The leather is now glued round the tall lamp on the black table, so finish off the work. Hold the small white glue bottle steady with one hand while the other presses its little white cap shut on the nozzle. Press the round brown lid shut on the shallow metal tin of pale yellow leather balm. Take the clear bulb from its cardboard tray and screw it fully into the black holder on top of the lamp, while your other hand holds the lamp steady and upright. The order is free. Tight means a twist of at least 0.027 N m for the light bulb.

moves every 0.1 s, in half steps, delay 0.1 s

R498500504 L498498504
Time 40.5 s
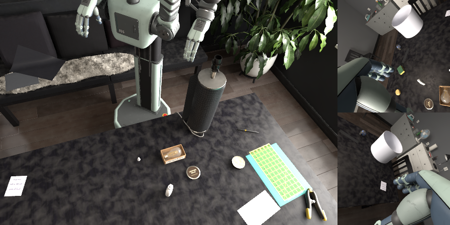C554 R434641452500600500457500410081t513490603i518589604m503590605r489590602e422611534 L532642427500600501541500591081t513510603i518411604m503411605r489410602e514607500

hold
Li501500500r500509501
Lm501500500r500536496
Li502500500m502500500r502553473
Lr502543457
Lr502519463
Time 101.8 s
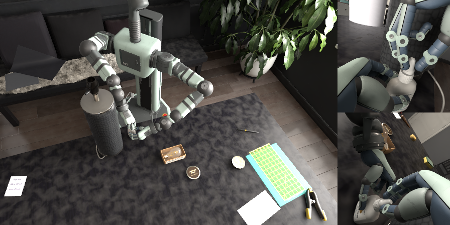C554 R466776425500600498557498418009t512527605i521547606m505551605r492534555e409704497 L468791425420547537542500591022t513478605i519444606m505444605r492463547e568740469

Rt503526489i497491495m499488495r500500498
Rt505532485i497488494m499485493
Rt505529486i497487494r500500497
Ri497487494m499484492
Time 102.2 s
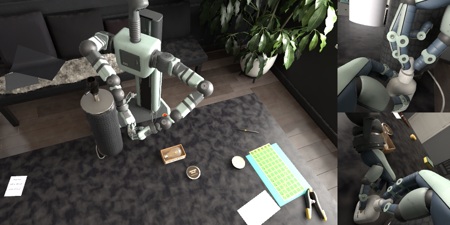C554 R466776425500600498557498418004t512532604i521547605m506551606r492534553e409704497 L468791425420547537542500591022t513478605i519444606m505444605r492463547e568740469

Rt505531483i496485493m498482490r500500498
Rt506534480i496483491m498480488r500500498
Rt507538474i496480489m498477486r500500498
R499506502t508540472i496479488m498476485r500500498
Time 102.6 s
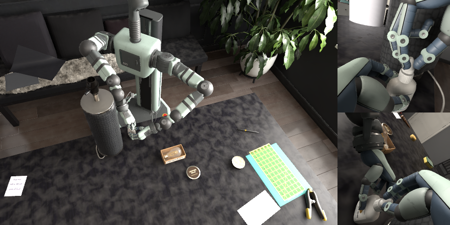C554 R466776425500600498557498418004t512532604i520546605m505551606r492534551e409704497 L468791425420547537542500591022t513478605i519444606m505444605r492463547e568740469

R499510502i496481489m499476484r500501498
R496514503t508538474m500475484r500501498
R496518503
R499522502
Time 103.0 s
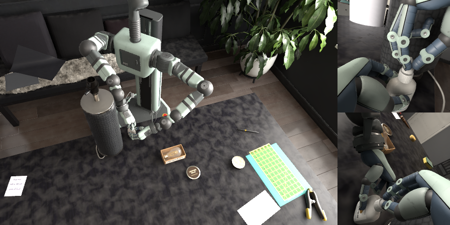C554 R466776425501600497557497418002t513534603i520545604m504551606r492535548e409704497 L468791425420547537542500591022t513478605i519444606m505444605r492463547e568739469

R499526502r500501499
R497530501t506539471m500477486
R496532503
R496536503
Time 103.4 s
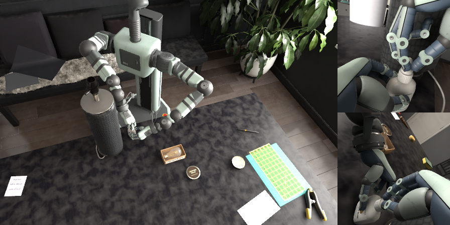C554 R466777425502600496557496418001t514534603i520545604m504551605r492536547e408705497 L468791425420547537542500591022t512478605i519444606m505443605r492463547e568739469

R496540503
R496544503
R496548503
R499502497500500500500t506537473i495482490r500501499 L499502497
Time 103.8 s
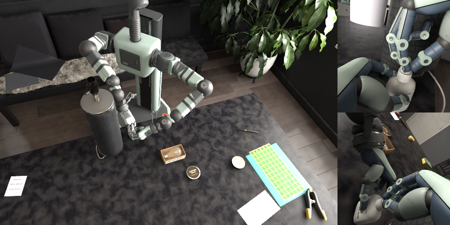C554 R466777425502600495557495418000t514535602i520544604m503552606r492536547e408705497 L468791425420547537541500591021t513477604i519443606m505443605r492463547e568739469

hold
Rt505535475
Rt505532476m501473483
R497508505
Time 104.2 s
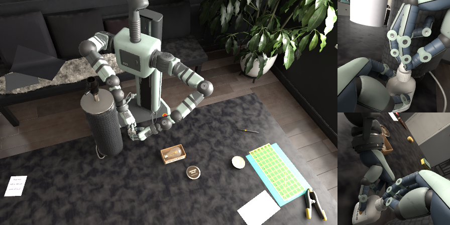C554 R467776424503600495557494418000t515539601i521544604m503554607r491537547e408704497 L468791424420547537542500591021t514478605i519443606m505443605r492463547e568740469

hold
Rt504529480i495484491m501475485
R497506505t502523487i496488494m501479489 Lt497488496i499510497
R496504507t501516492i497491496m502482491
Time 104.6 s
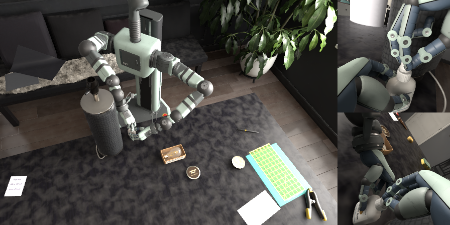C554 R467776424503600495557494418000t514539601i521544604m503554607r491537546e408704497 L468791424420547537542500591021t514478605i519444606m505443605r492463547e568739469

R495504506t501513494i497494497m501483492
R495502506t502511495i498498499m498483493
Rt505510496i499502501
Rt505510496i500505502m498484493
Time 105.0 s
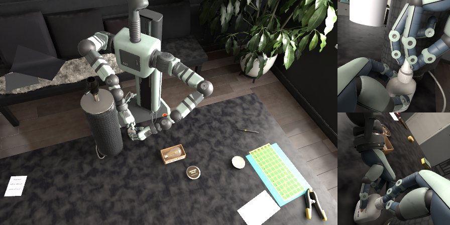C554 R466776426502600495557495418000t511537602i519540602m506557607r491537546e407704498 L468791424420547537542500591022t513478604i519444605m505444605r492463547e568740469

Rt506509497m499485494
Rt506507498i500502501
Rt504505498m499490496
Rt501502499i500500501m500497499
